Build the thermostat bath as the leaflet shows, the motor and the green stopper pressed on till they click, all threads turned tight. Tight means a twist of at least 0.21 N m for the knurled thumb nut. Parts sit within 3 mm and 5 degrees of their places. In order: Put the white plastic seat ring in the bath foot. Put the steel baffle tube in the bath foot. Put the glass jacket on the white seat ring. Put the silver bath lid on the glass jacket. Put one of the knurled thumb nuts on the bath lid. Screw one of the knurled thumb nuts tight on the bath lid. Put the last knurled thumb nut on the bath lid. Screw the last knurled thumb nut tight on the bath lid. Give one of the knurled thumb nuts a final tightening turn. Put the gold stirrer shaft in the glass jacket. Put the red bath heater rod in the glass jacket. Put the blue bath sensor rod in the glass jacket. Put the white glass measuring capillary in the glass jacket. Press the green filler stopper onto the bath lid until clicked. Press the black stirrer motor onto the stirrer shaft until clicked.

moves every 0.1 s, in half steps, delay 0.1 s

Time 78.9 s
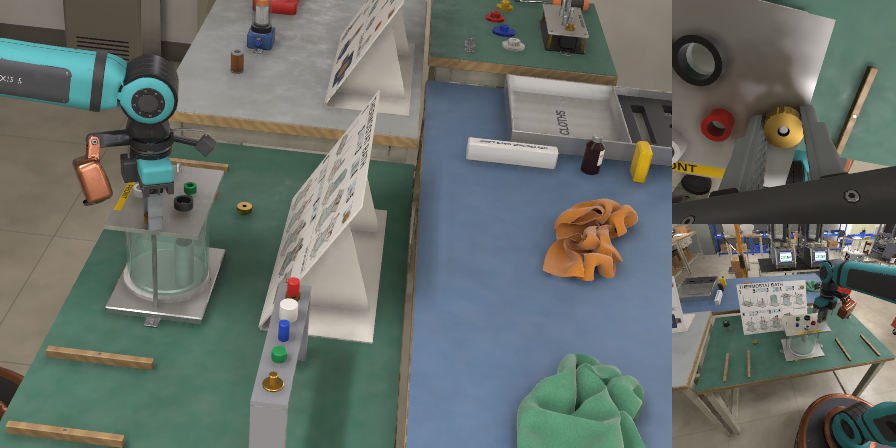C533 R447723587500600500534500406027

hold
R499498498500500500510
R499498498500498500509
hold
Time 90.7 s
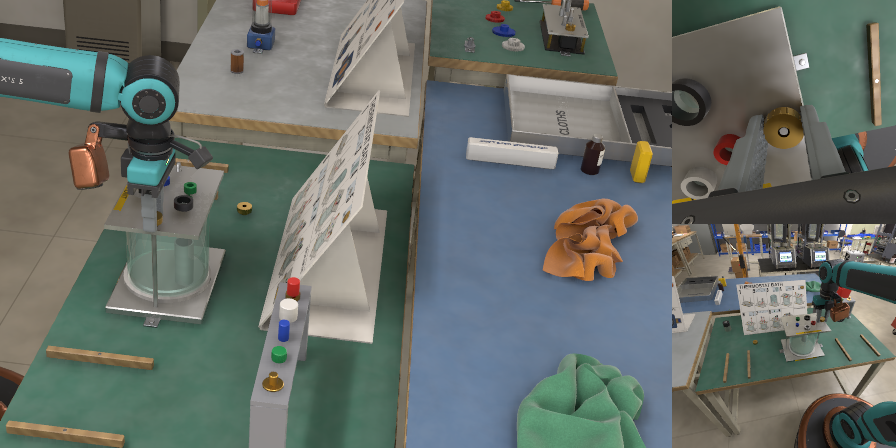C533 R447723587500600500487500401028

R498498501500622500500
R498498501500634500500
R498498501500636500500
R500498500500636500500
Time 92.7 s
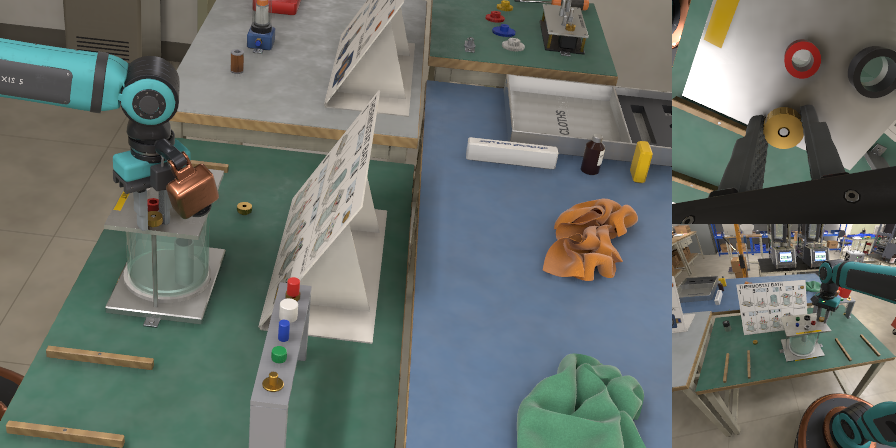C533 R447723587500600500587500550028

R499498498498636501500
R499500498500636500500
R497500499500636500500
R497500499500636500500
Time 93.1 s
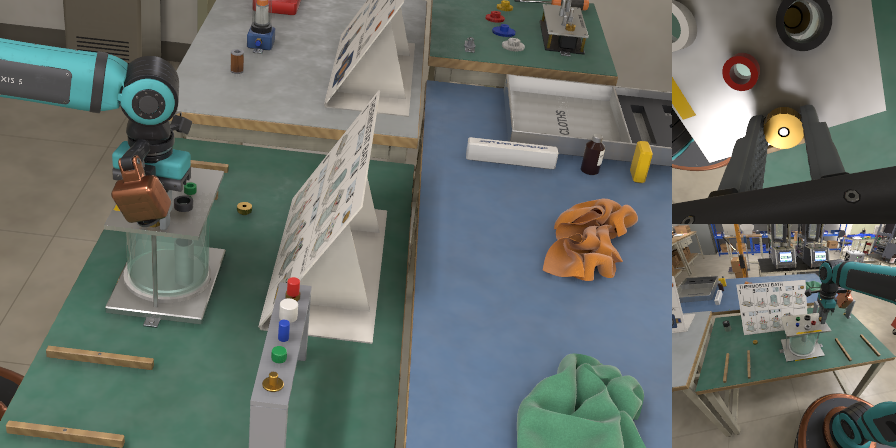C533 R447723587500600500595500469028

R497500499501634502500
R497500499501628502500
R497500499501590502500
hold
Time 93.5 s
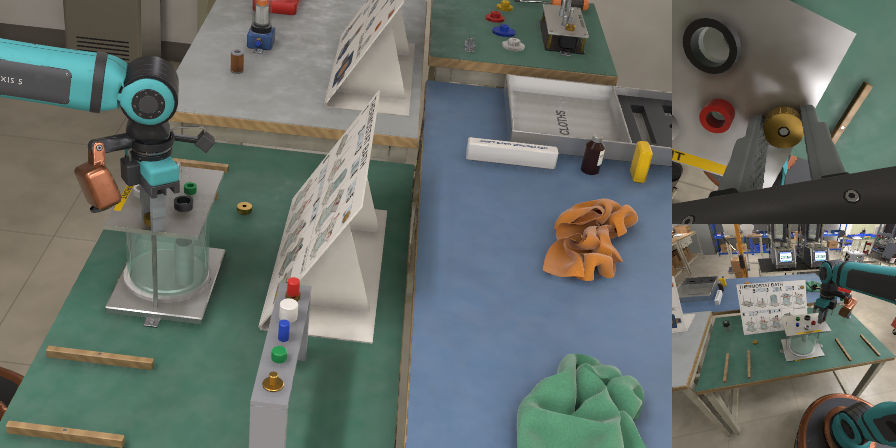C533 R447723587500600500539500408028

hold
hold
hold
R497500499500500500510
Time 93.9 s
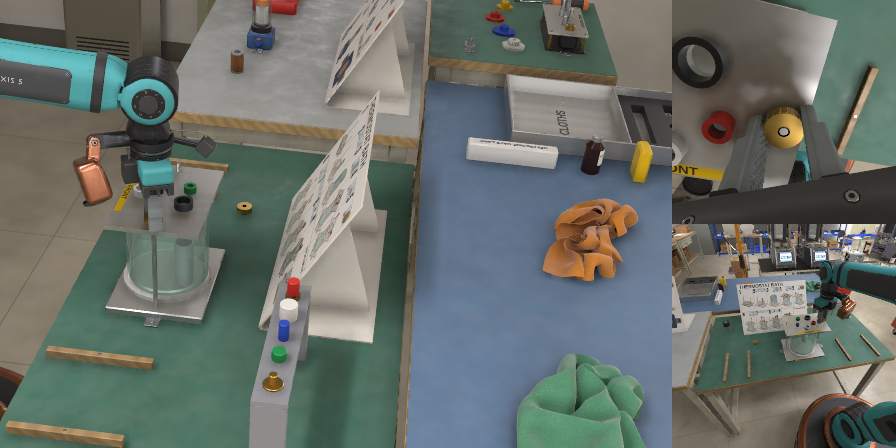C533 R447723587500600500534500406028

hold
hold
hold
R497496499
R497482499
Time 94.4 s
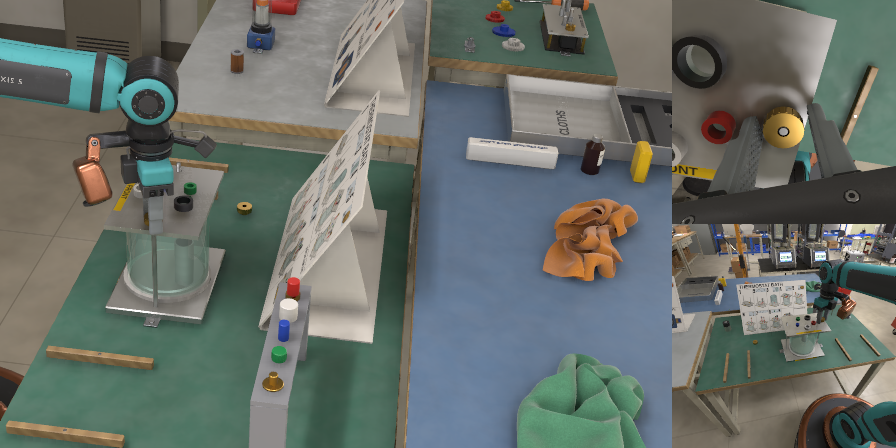C533 R447723587500600500533500406038

R499464503500496500500
R506448524500480500500
R515440548500458500500
R526446572500436500500
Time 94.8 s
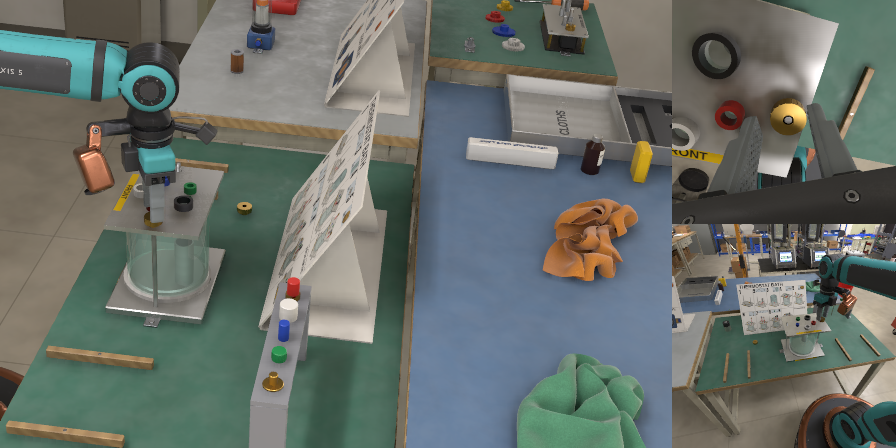C533 R447717589500600500540500408038

R530454587501422502509
R530466592501414502500
R530476592502412499500
R528486586502414499500
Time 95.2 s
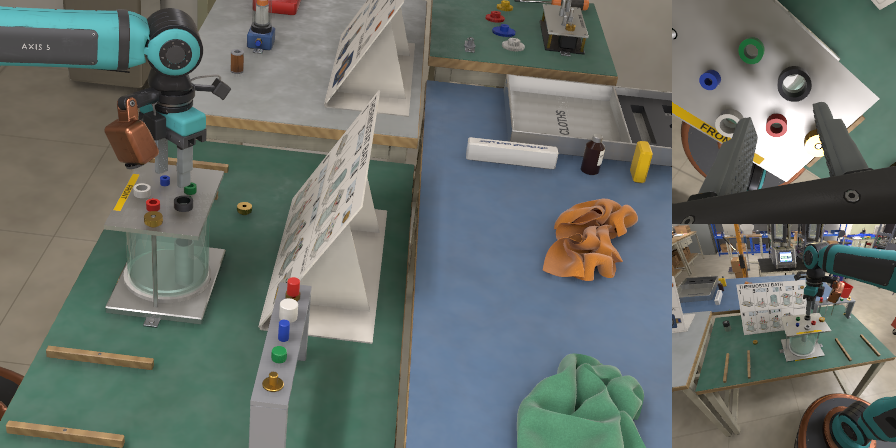C533 R453710604499600499577500436047

R527494584502414499500
R528500582502414499500
R524506579502414499500
R525510576502414499500
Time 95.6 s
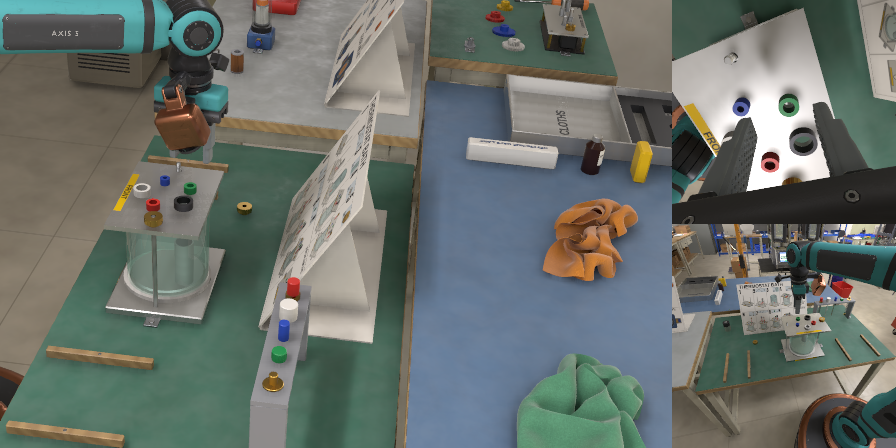C533 R459709618500600499599500485047

R524514573500414500500
R524520573500414500500
R523522571502414499500
R522526569502414499500
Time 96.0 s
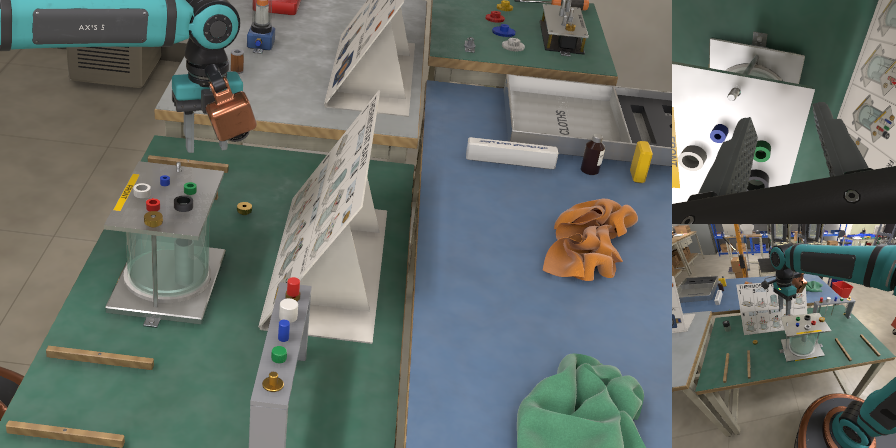C533 R464712632500600499593501537047

R521530565502414499500
R522534565502414499500
R522538563500414500500
R521542561500414500500
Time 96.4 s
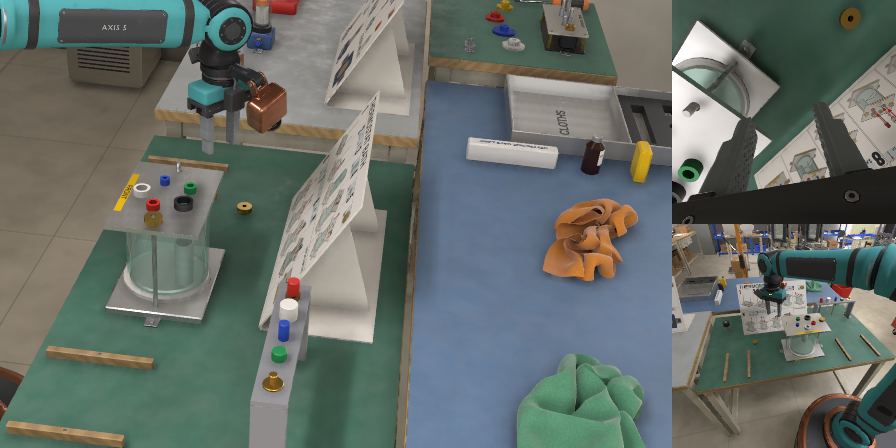C533 R469719645500600499555501583047

R518548560500414500500
R516552556503414501500
R517556554503412501500
R517562552502414499500
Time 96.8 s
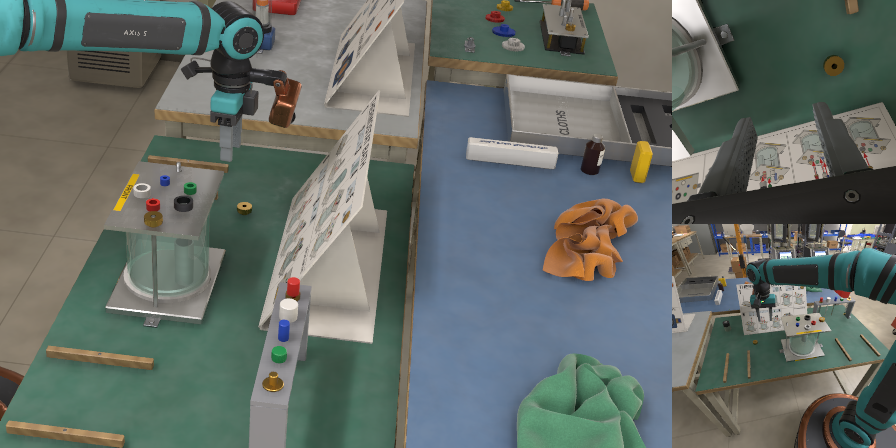C533 R472727654500600499512501599047

R516568550502414499500
R515574548502414499500
R513580544502414499500
R512590541502416499500
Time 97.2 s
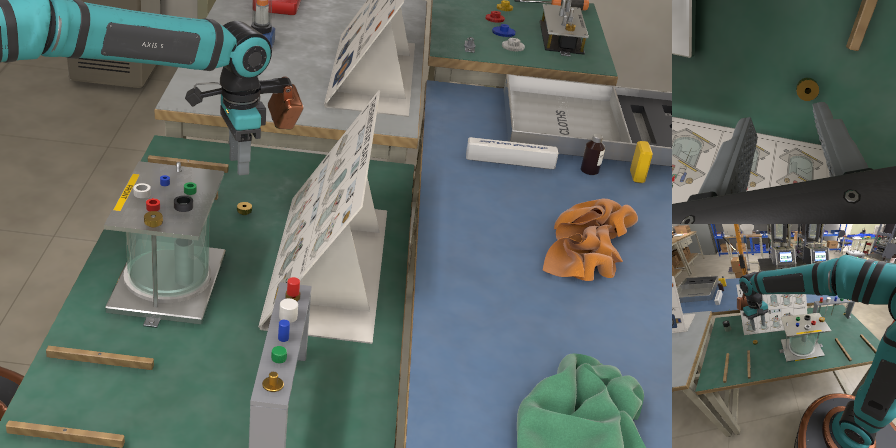C533 R476741664500600499453501588047

R510594537500420500500
R509584529500432500500
R506566519500450500500
R501538508502472499500
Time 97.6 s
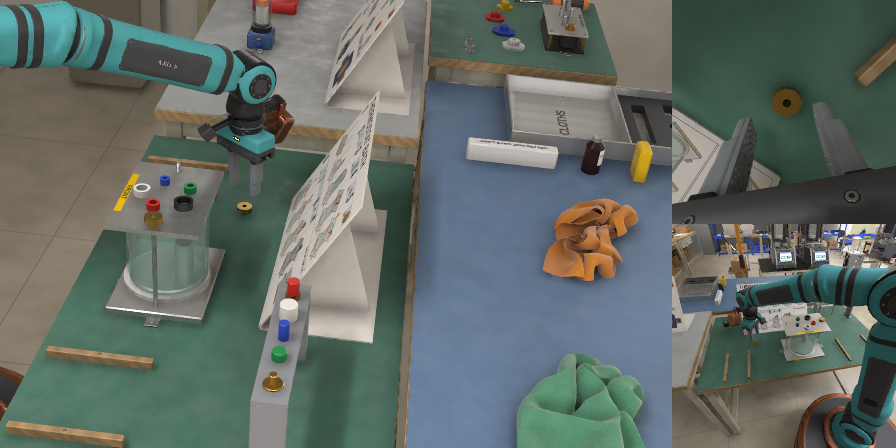C533 R478756670501600499422501563047

R499516503
hold
R499498498
hold
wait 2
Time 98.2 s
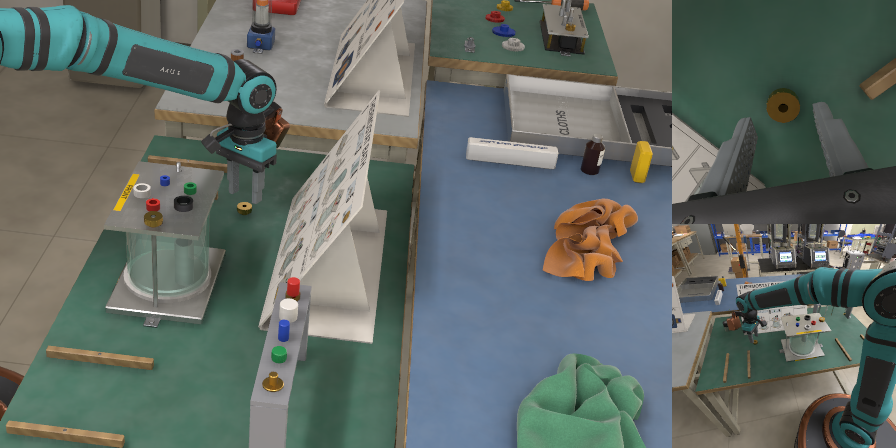C533 R478759671501600500418501557047

hold
R499496498
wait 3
R498516496501498502500
R498534495
R498546496
R499542498
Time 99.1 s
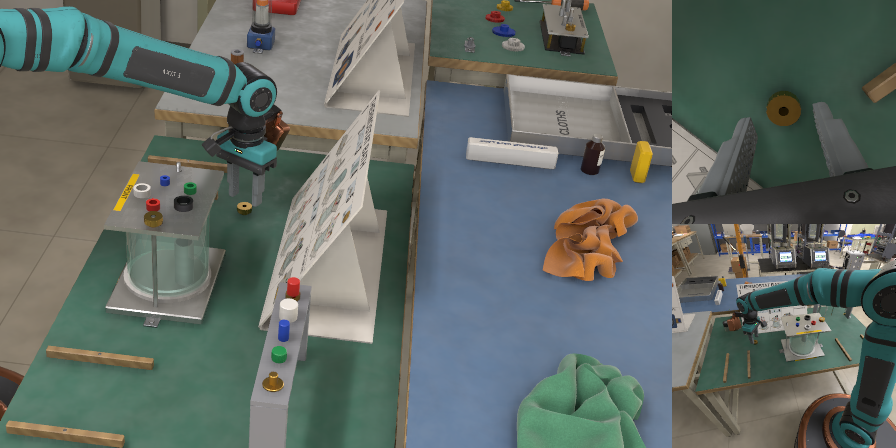C533 R478763670500600500417500556047

R499526498
hold
hold
R499498498500500500471
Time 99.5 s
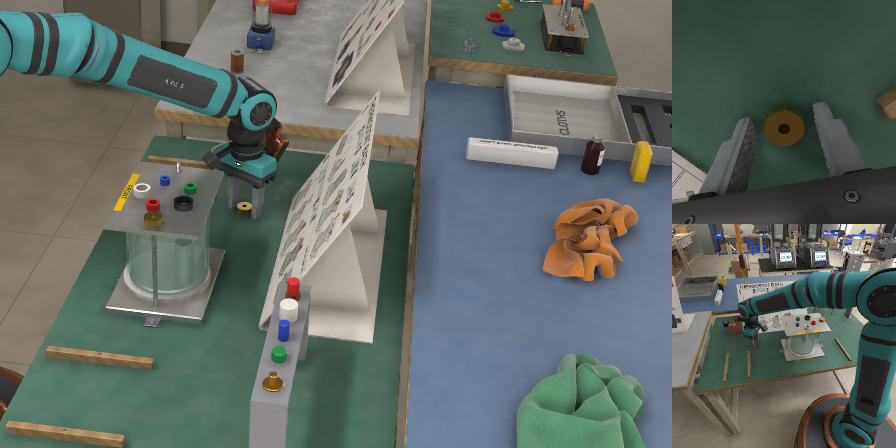C533 R478768670500600500417500556047

hold
hold
hold
hold
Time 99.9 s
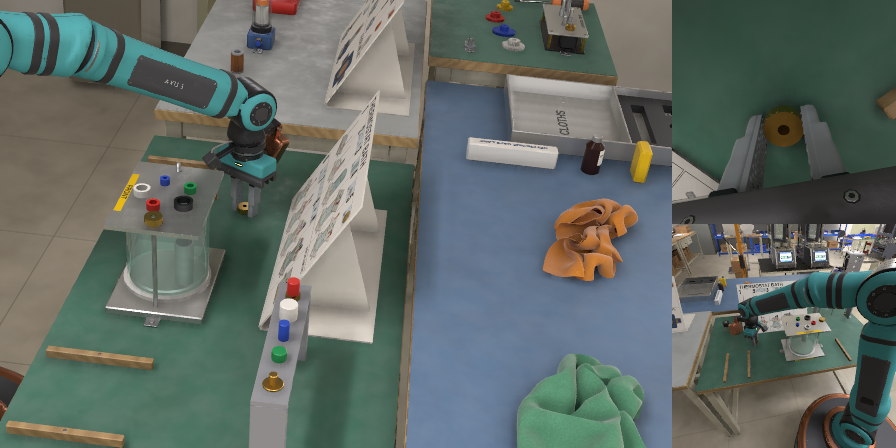C533 R478768670500600500417500556028

hold
R492474486500486500500
R484450474500470500500
R474424461500448500500
R469412455500432500500
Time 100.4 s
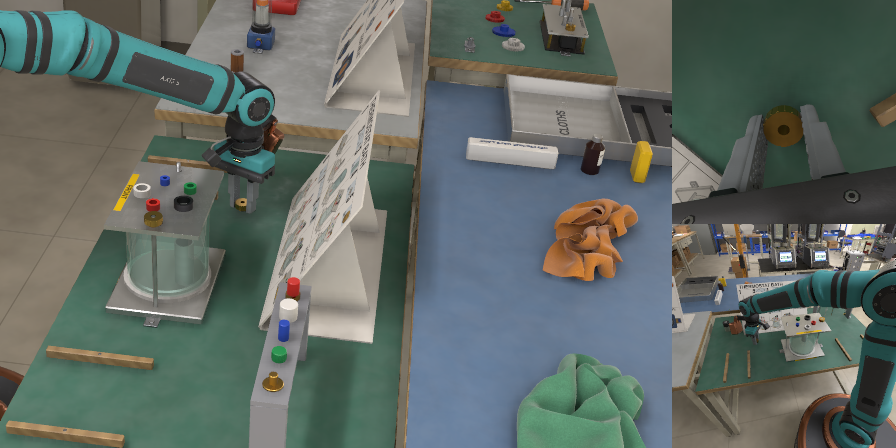C533 R476763668500600500411500546028

R470410452501420502500
R471412454501416502500
R471418456500414500500
R472422458498414501500
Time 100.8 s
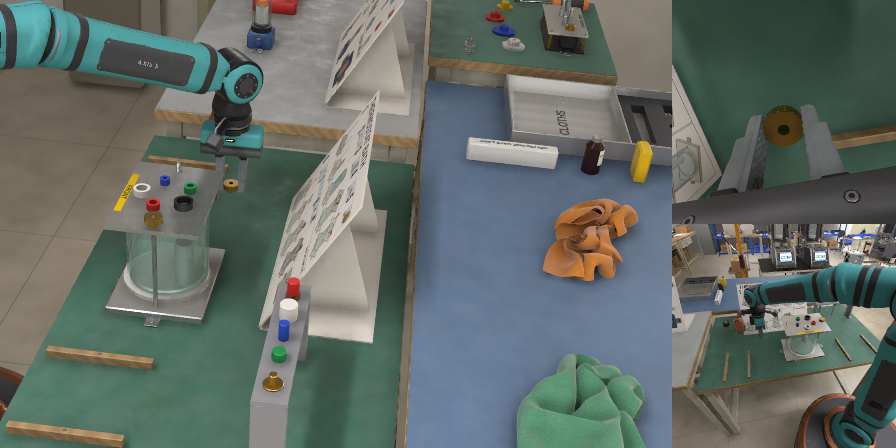C533 R471748660500600500400500500028

R472424458498414501500
R473424459498414501500
R473426459500414500500
R472426458500414500500
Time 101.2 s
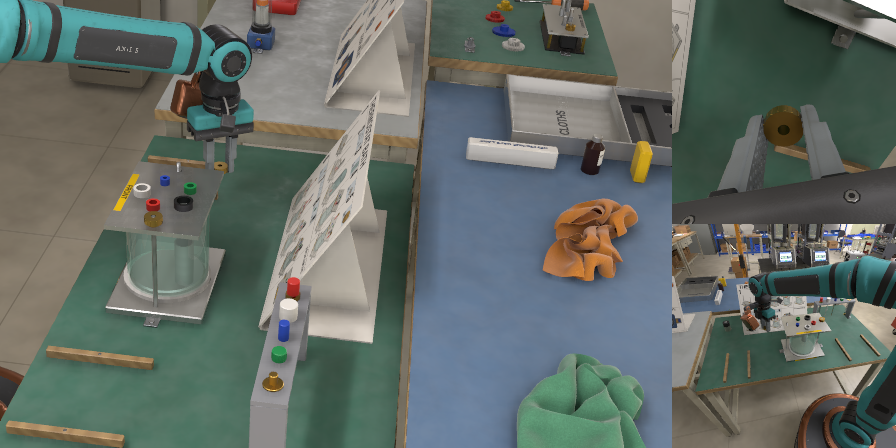C533 R466735653500600500414500449028

R471428456500414500500
R471428454498414501500
R470426452498414501500
R468424449498414501500
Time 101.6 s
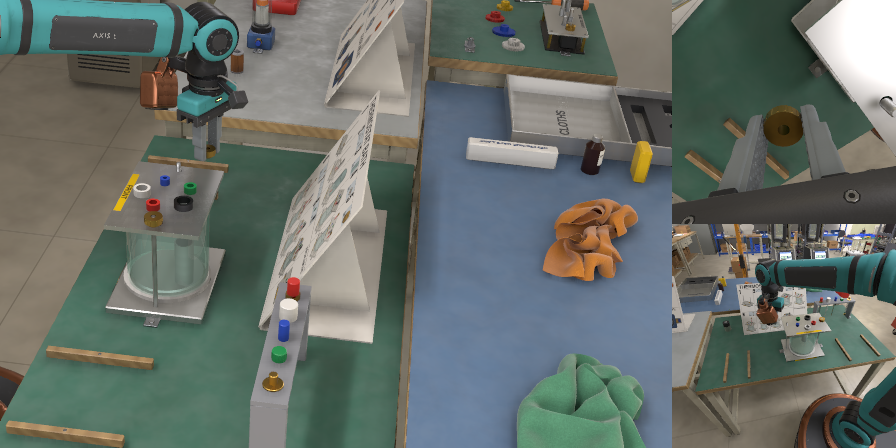C533 R460721644500600500458500409028

R463422442500416500500
R461428437500420500500
R461450438500434500500
R466474448498450501500
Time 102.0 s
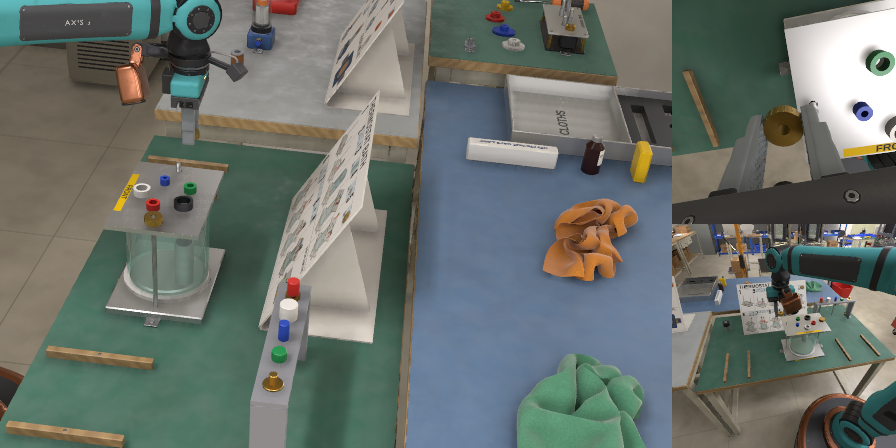C533 R455709636500600500501500400028

R478492466498472501500
hold
hold
hold
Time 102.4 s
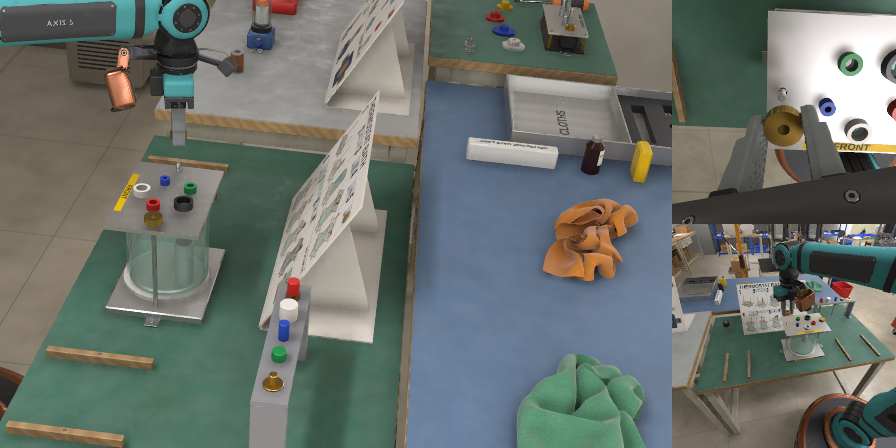C533 R451708630500600500518500402028

hold
R497498499
hold
hold
R496498500
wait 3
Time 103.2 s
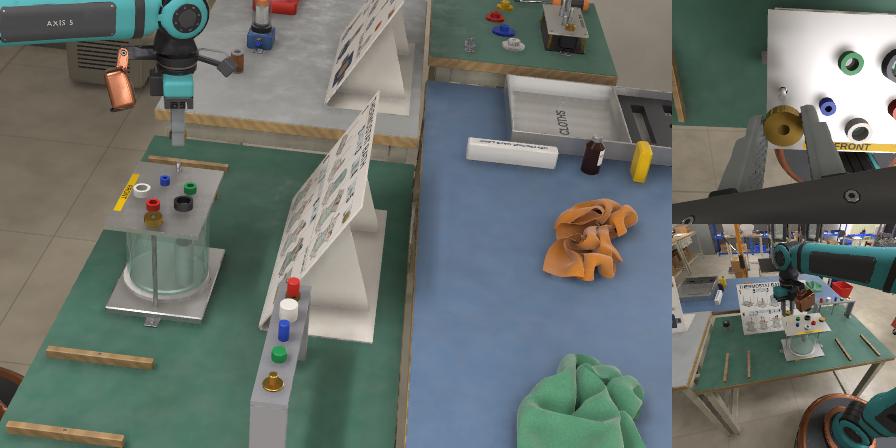C533 R451708630500600500518500402028

hold
R500522500
R500544500501500497500
R500556500
R497548499
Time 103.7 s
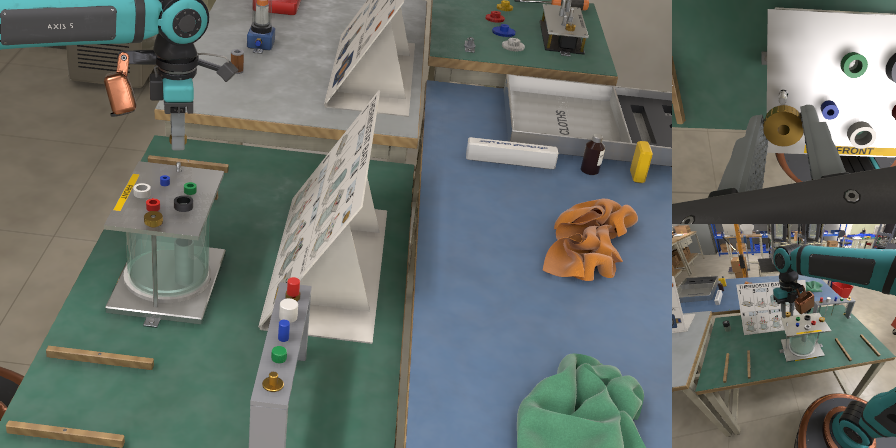C533 R451713630500600500518500402028

R497536499
R497528499
R499524498
R499522498
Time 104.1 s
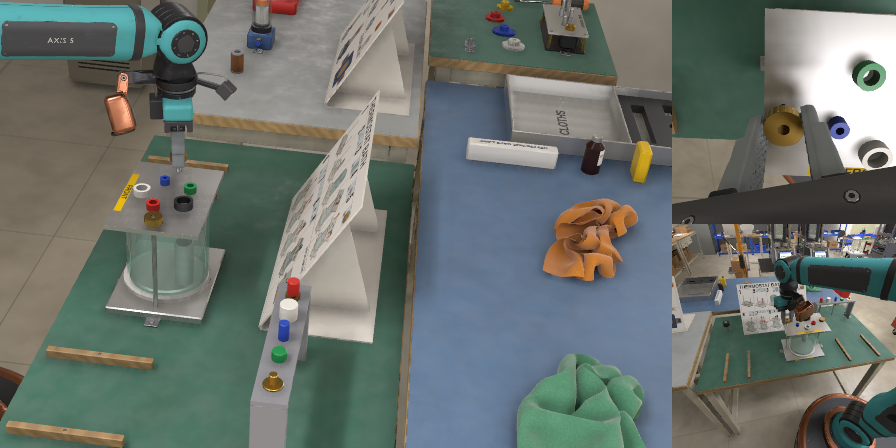C533 R451719630501600500518500402028

hold
hold
hold
R499502498500546500500
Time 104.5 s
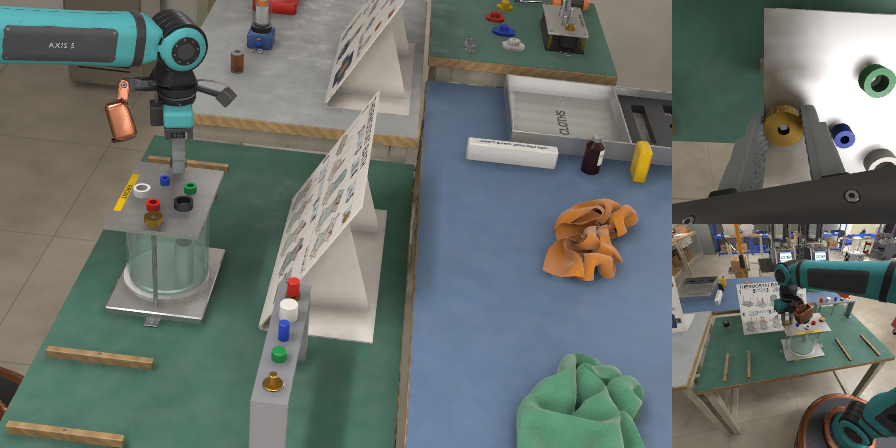C533 R451722630501600500518500402028

R499502498500590500500
R500504500500624500500
R500504500500632500500
R500504500500634500500
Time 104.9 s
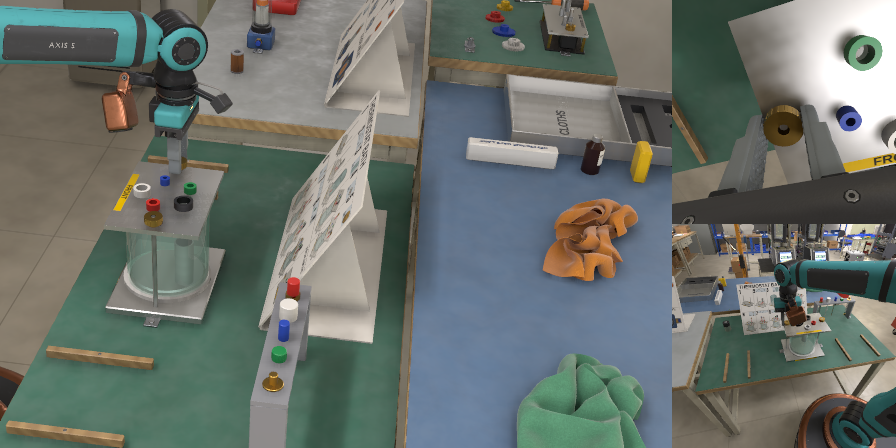C533 R451722631500600500476500403028

R500502500500634500500
R500502500500634500500
R500502500500634500500
R500502500500634500500
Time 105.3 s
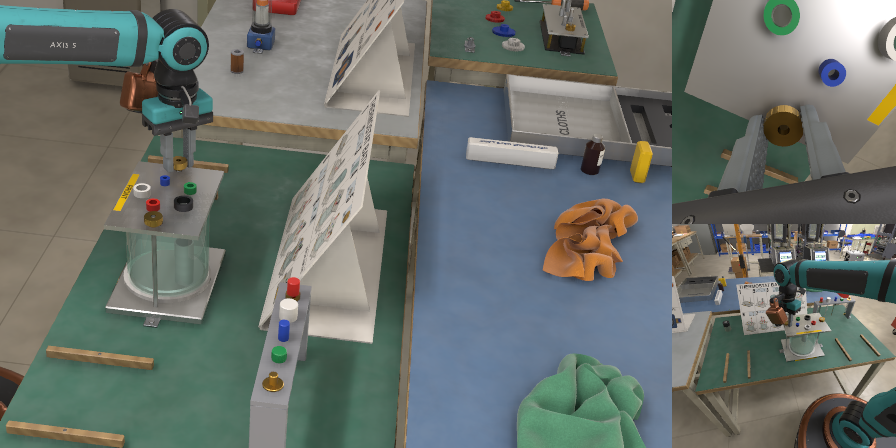C533 R451722631500600500408500460028

R500502500500636500500
R501504497500636500500
R501504497500634500500
R501504497500634500500
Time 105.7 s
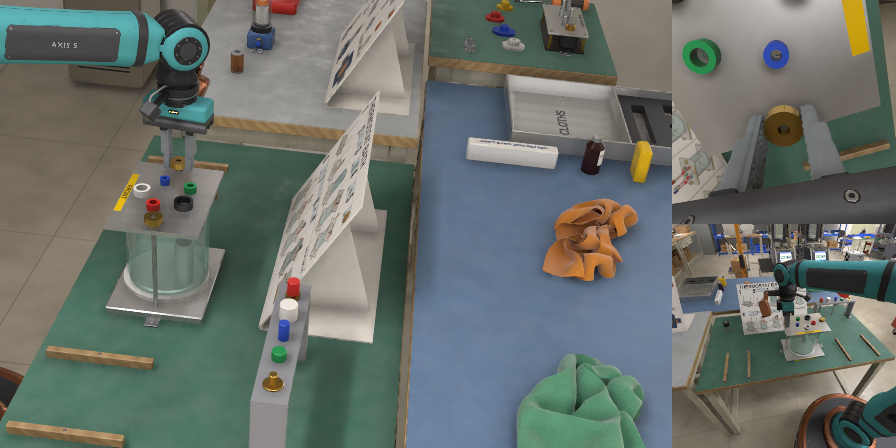C533 R451722631500600500409500540028

R501504497500634500500
R501504497500634500500
R501504497500634500500
R501502497500636500500
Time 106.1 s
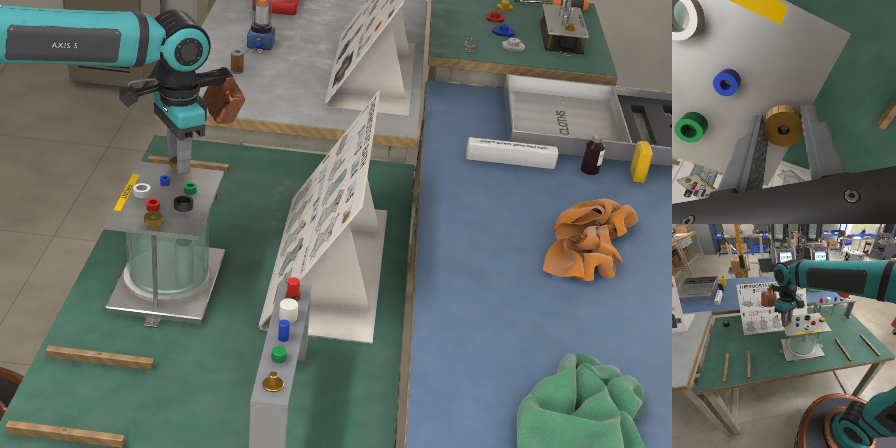C533 R451722631499600500467500594028

R501502497498636501500
R501502497497634499500
R499502498497634499500
R498502496499634498500
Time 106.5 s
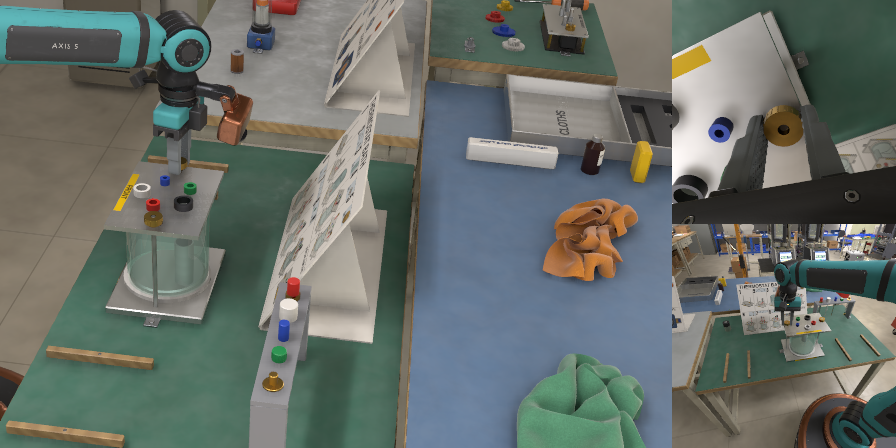C533 R451722630499600501537500593028

R498502496499634498500
R498502496498634501500
R498502496498634501500
R498502496498636501500
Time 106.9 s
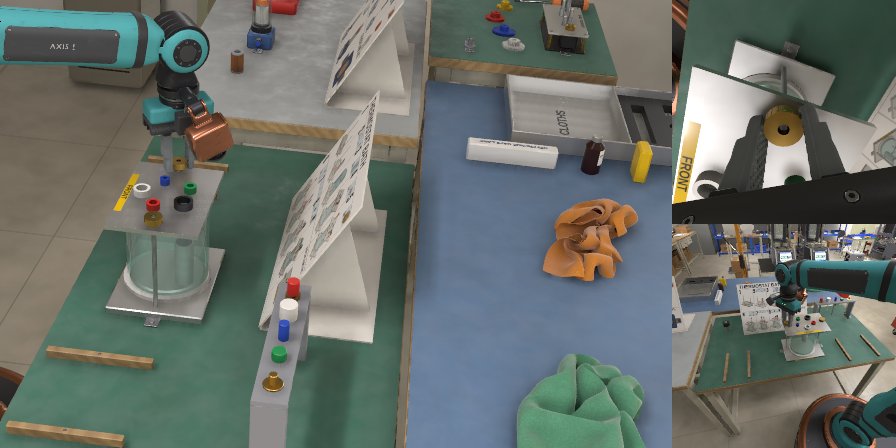C533 R451722630500600501593500537028

R499502498498636501500
R499502498498634501500
R499502498498626501500
R499502498498588501500
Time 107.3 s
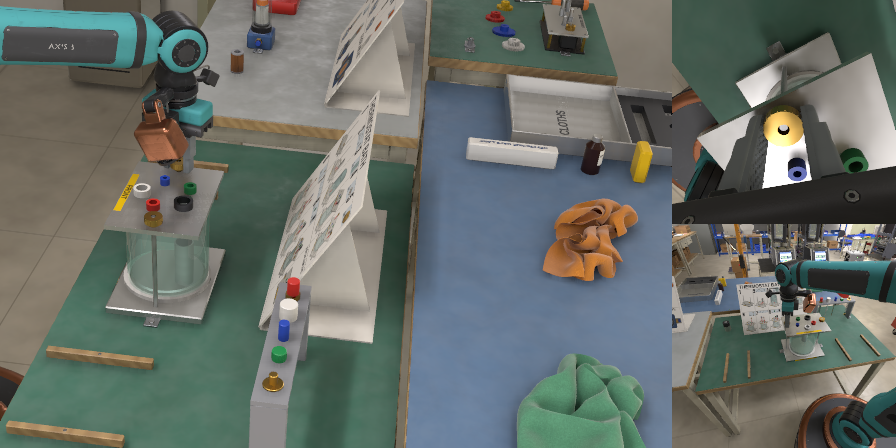C533 R451722630500600501590500457028

R499502498500546500500
hold
R499502498500504500500
hold
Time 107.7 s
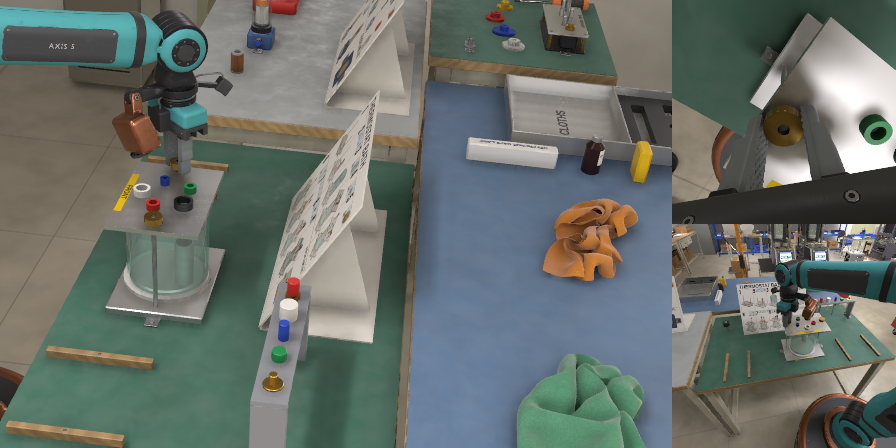C533 R451722630500600500567500426028

R499502498500500500510
R499502498500500500508
hold
R497498499
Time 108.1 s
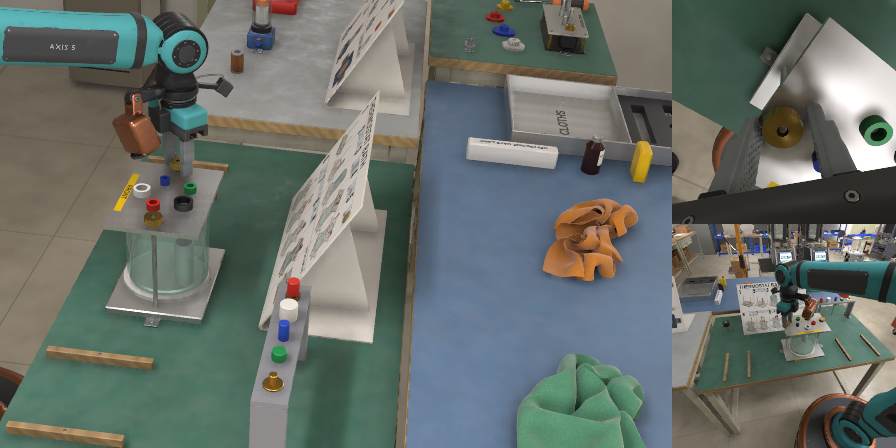C533 R451723630500600500567500426036

R497498499500494500500
R499498498500454500500
R499498498500410500500
R499498498500378500500
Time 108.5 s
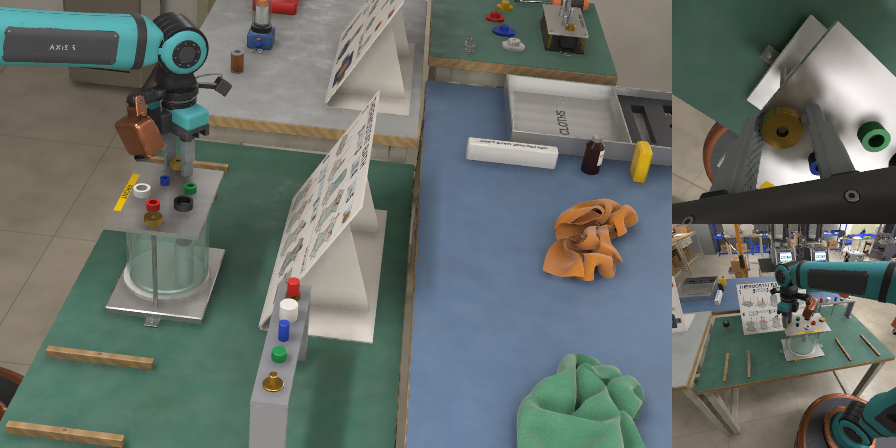C533 R451723630500600500582500443036

R499498498500368500500
R500498500500366500500
R500498500500364500500
R500498500502364499500
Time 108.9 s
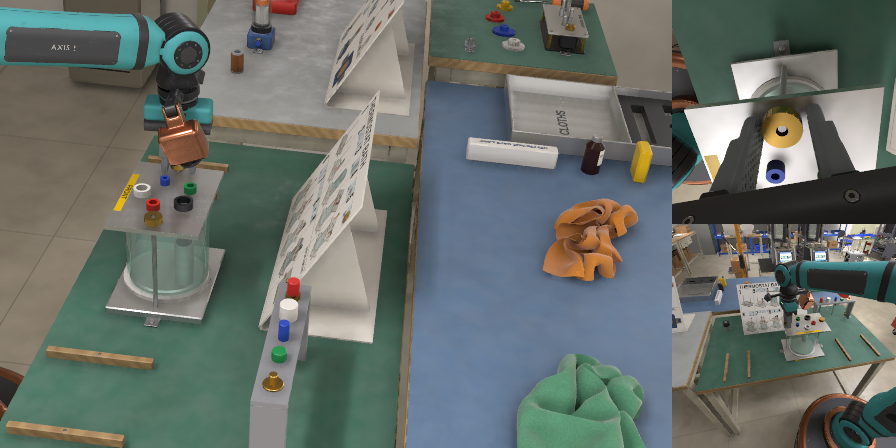C533 R451723630499600500599501511036

R499496498502364499500
R499496498502366499500
R498496501499366498500
R498498501499366498500
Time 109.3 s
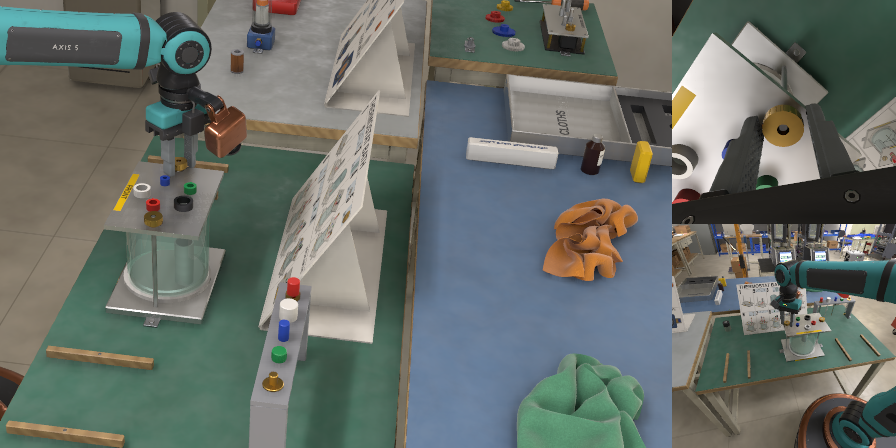C533 R452723630499600500559500581036

R498498501500364500500
R498498501502364499500
R498498501503364501500
R497498499502366499500
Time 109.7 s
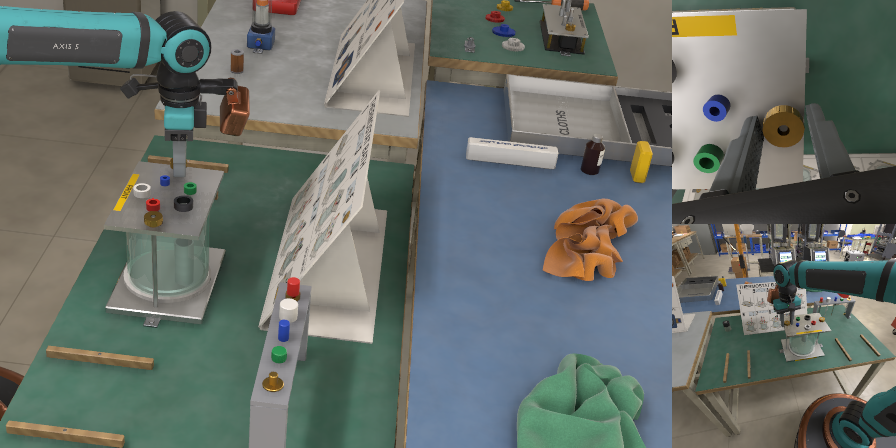C533 R452723631500600500469500595036

R497498499500366500500
R497498499500366500500
R498498501500364500500
R497498499500364500500
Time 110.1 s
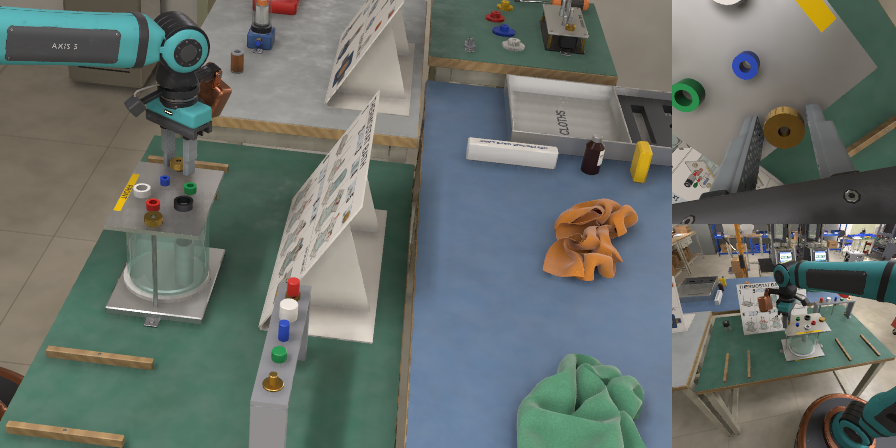C533 R451723631500600499409500541036

R497498499500364500500
R497498499500366500500
R497498499501366502500
R497498499501366502500
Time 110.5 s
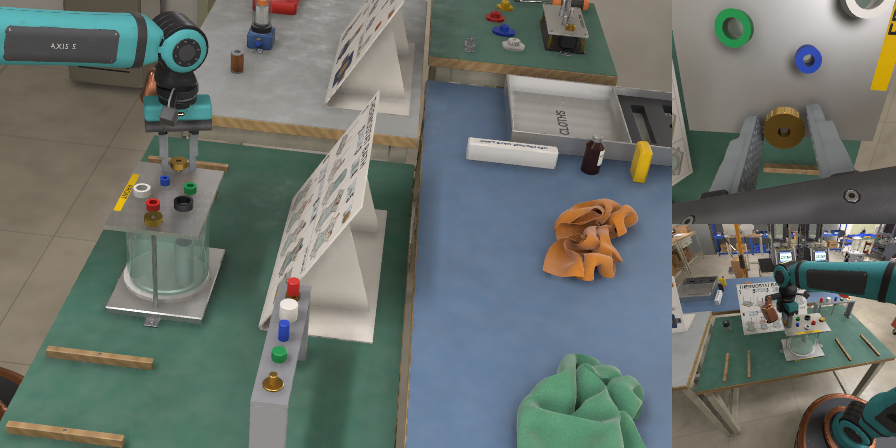C533 R451723631501600500408500461036

R497498497500364500500
R497498497500364500500
R497498497500364500500
R499498498500366500500
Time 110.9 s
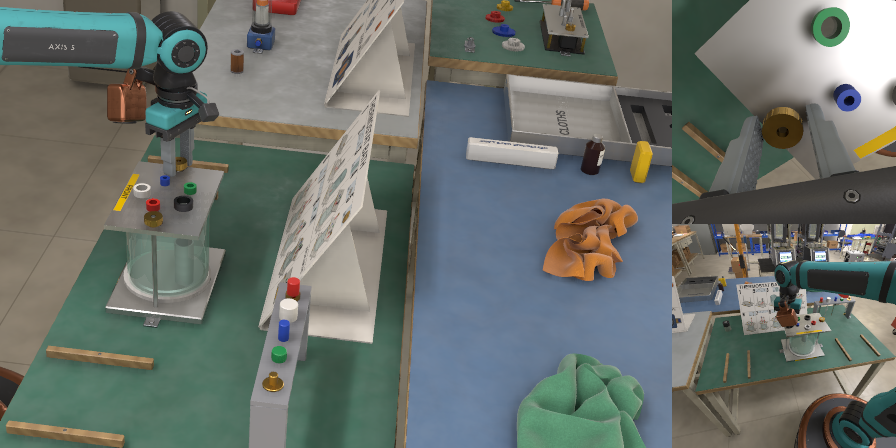C533 R451723630500600500468501405036

R499498498500372500500
R499498498500412500500
R497498499499454498500
hold
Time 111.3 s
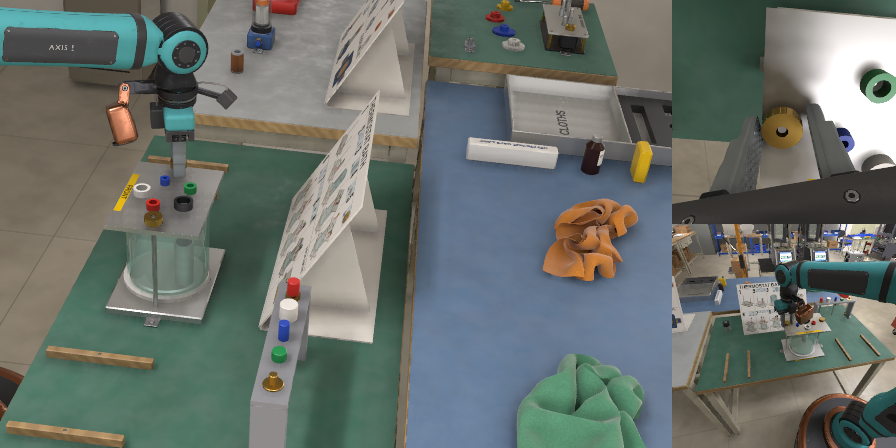C533 R451723630500600501524501403036

R497498499500498500481
hold
hold
hold
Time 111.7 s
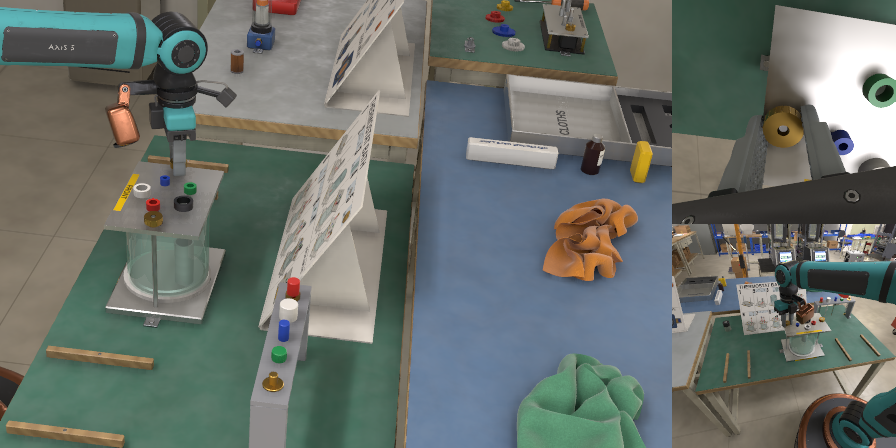C533 R451723630500600501527501404028

R499498498500508500500
R499498498500548500500
R500498500500592500500
R500498500498622501500
R500498500500634500500
